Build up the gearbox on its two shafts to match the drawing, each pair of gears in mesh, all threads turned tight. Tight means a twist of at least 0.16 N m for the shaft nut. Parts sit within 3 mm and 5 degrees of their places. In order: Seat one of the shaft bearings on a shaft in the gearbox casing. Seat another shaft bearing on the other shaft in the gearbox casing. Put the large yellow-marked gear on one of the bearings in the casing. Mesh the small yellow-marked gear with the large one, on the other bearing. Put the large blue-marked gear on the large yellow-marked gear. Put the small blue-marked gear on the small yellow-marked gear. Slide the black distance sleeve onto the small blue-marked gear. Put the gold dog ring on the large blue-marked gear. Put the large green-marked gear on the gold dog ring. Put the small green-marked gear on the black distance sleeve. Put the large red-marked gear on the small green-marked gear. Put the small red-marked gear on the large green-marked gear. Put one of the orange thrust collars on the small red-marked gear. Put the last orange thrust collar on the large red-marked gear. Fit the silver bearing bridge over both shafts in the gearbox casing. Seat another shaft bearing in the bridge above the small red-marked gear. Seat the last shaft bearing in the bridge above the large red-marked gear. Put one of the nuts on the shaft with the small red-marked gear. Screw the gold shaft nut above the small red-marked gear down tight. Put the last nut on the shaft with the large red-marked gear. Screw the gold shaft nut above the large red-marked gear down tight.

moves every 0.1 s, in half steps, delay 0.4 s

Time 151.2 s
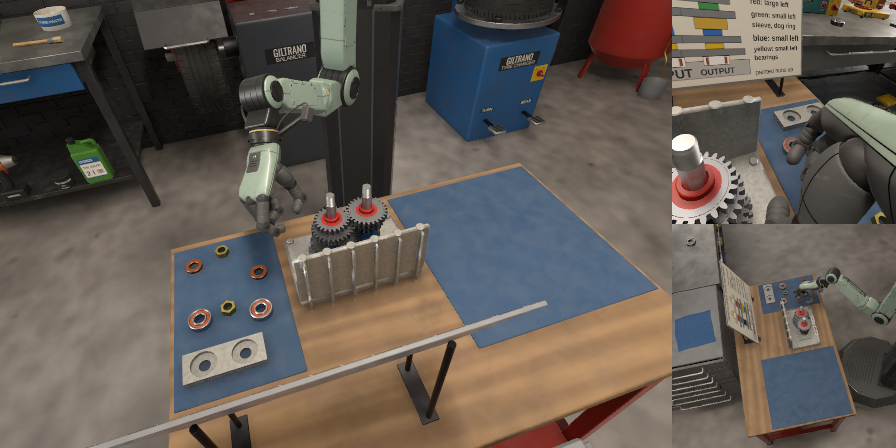C545 R465639388537591482453502412025t522526629i522587631m508553589r487549579e492617499

R451544488500512502500
R467530490500508502500
R485514495
R496504499
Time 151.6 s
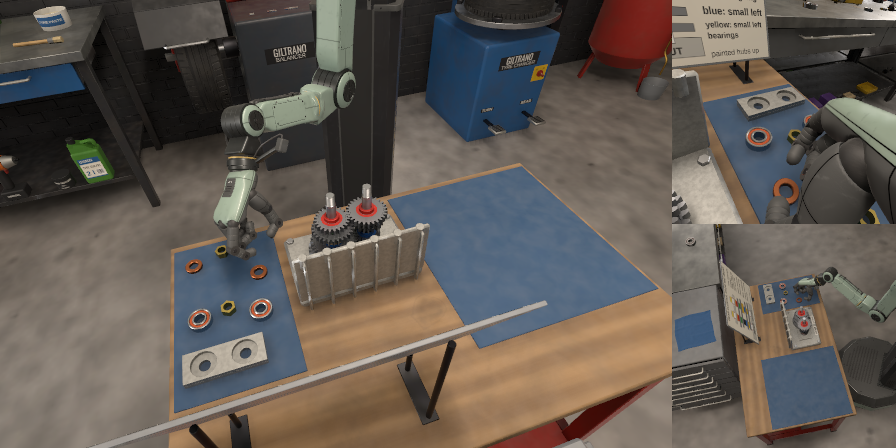C545 R449652384535591478443502418025t522526629i522587631m508553589r487549580e489616496

hold
hold
R509512492t500498500i500501500
R516526487i500502500
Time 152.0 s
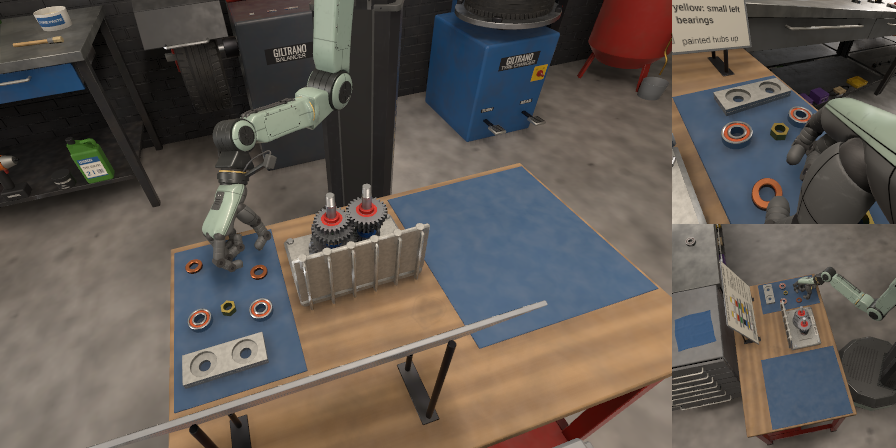C545 R443657382534591477440502420025t522526629i522587631m508553589r487549580e487616493

R516536487t500498500
R514536489498502500500
R509530494
R504522499
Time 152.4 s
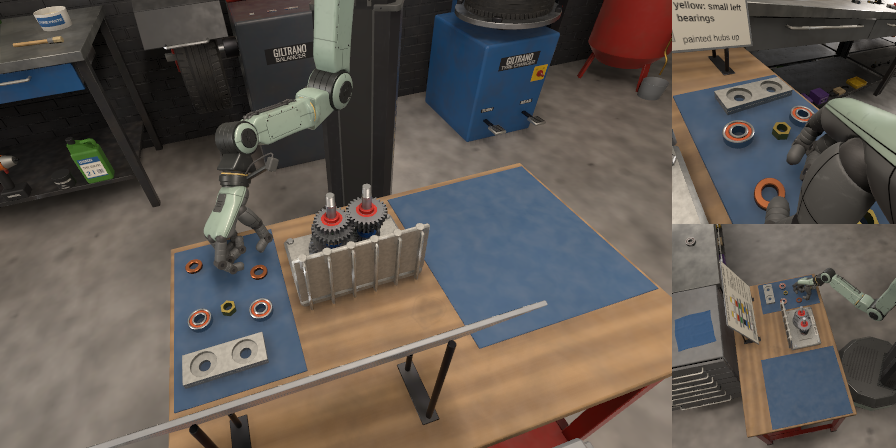C545 R445660381533591477440502420027t522525629i522588631m508553589r487549580e487616493

R500512500
hold
R500500500
hold
